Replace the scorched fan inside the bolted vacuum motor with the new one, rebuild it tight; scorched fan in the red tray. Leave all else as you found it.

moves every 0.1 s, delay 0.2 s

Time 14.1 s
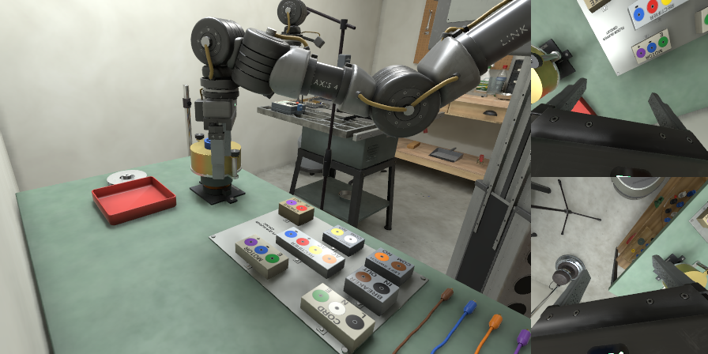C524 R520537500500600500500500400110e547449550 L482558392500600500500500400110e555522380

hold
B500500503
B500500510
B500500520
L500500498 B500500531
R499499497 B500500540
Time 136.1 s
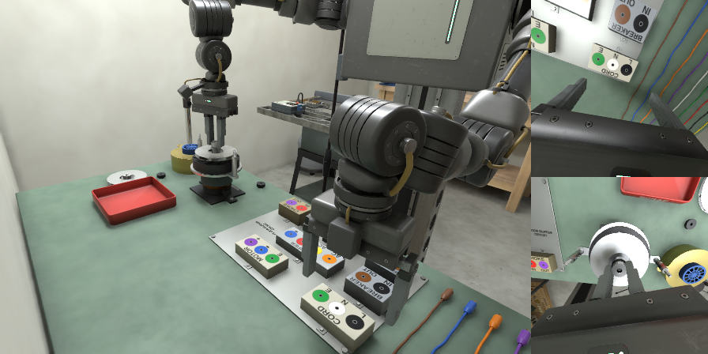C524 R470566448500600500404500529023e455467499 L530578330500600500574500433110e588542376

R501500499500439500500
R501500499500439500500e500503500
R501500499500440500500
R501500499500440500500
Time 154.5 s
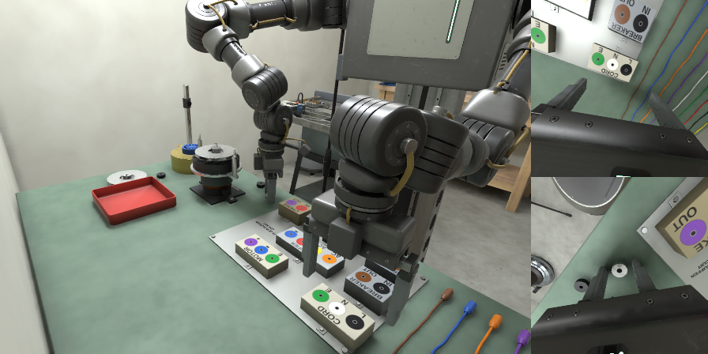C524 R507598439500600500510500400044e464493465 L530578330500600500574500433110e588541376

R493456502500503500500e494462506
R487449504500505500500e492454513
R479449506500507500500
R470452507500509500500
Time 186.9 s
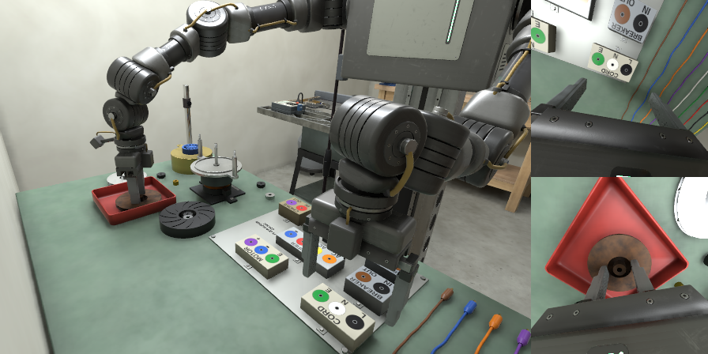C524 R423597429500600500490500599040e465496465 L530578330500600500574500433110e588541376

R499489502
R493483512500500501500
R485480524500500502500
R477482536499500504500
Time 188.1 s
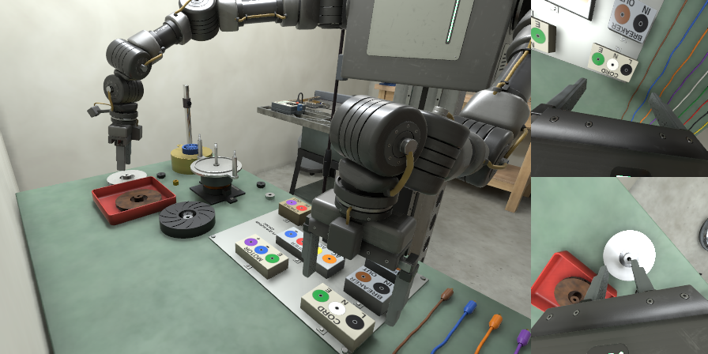C524 R400589462485599498490501599040e455490495 L530578330500600500574500433110e588542376

hold
hold
hold
R502503500
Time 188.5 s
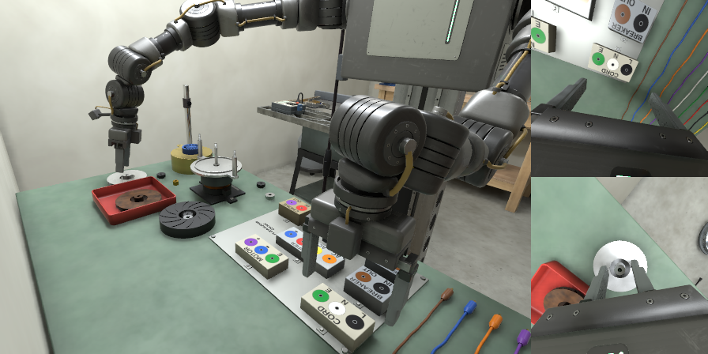C524 R399591464483599498490500599040e455491496 L530578330500600500574500433110e588541376

R504506499
R505509499
R503510499
R502510499
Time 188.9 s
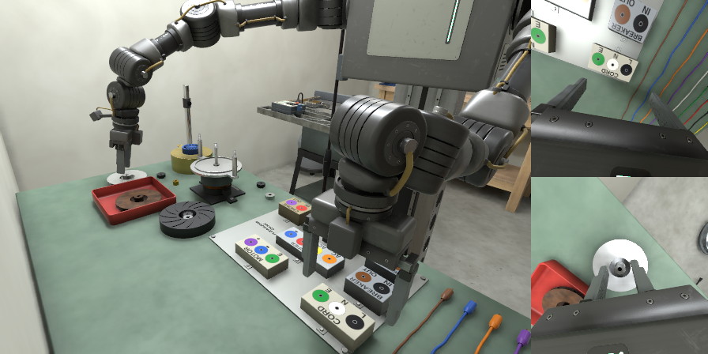C524 R400593464483599498490500599040e455492496 L529578330500600500574500433110e588541376

R501508500
R500504499
R500501500
hold
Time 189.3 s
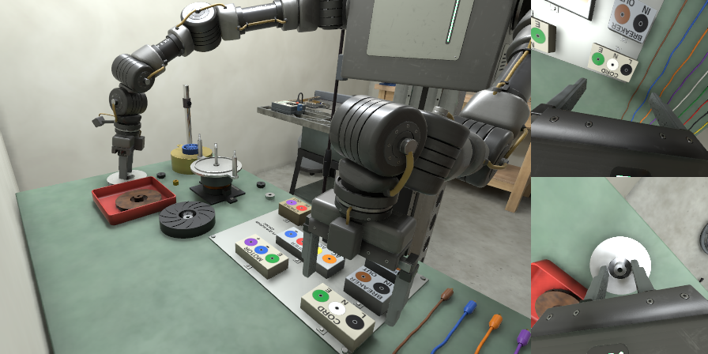C524 R400597464483599498490500599040e456495495 L529578330500600500574500433110e588541376

hold
R500500500500500500460
hold
hold
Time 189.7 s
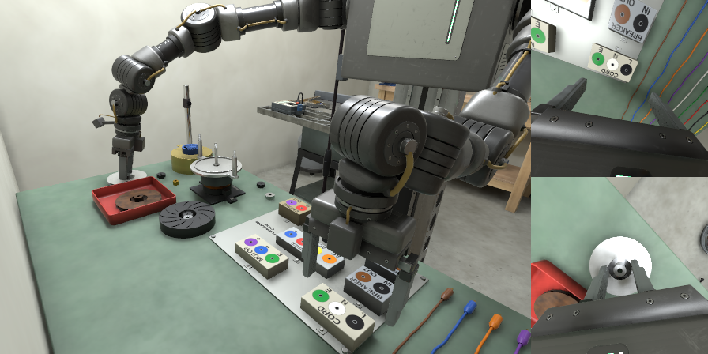C524 R400597464483599498490500599040e456495495 L530578330500600500574500433110e588541376

hold
R501499500
R501495500
R500488500
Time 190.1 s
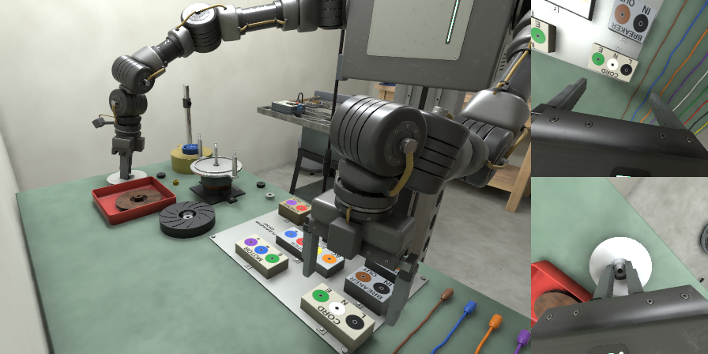C524 R400597464483599498490500599020e456495495 L530578330500600500574500433110e588541376

R503475499
R508462498500498500500
R519454496500495500500
R531452493500492500500
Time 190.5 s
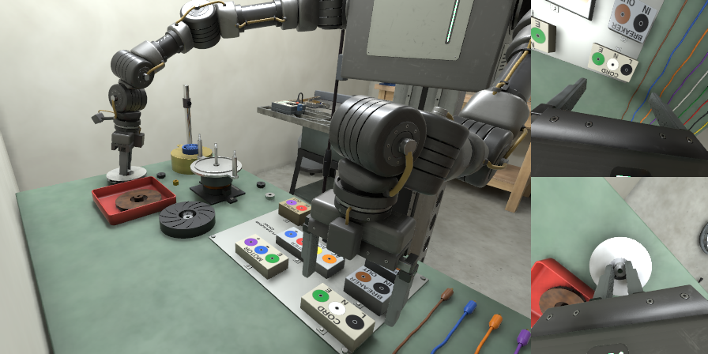C524 R401590463483598498489500599020e455487500 L529578330500600500574500433110e588541376

R541454490500487500500
R547460488500484499500
R552467486500479499500
R554471486501476499500e503480516
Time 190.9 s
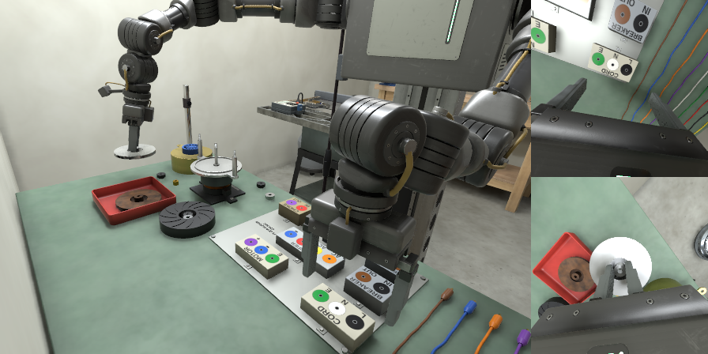C524 R415571460482598495475500597020e454475513 L530578330500600500574500433110e588541376

R556475486501474499500e502484509
R558478485500473499500e502486505
R560482485500475499500
R561487485500478499500
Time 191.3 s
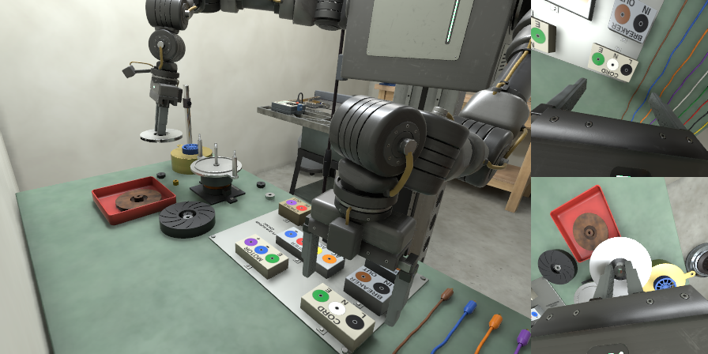C524 R437558455485598490443500582020e455468518 L529578330500600500574500433110e588541376

R559493485500482499500
R553501487501486499500
R536509491501491499500
R519513495500494499500
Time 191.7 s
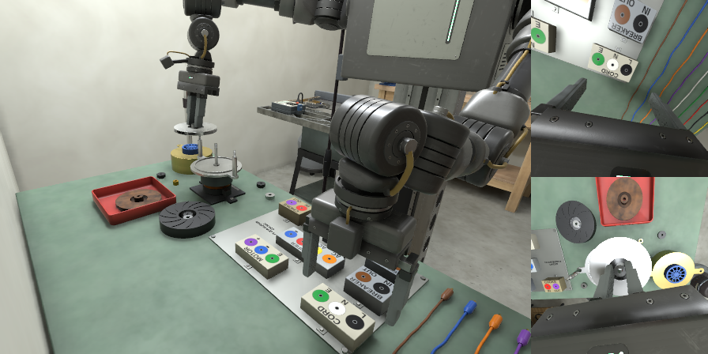C524 R462554449489598486422500562020e455465512 L530578330500600500574500433110e588541376

R508510498
hold
hold
hold
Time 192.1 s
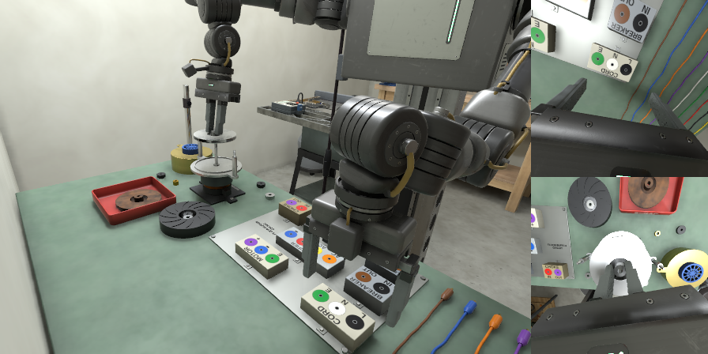C524 R470558447491598485417500556020e455467509 L529578330500600500574500433110e588541376

hold
hold
hold
R500500500
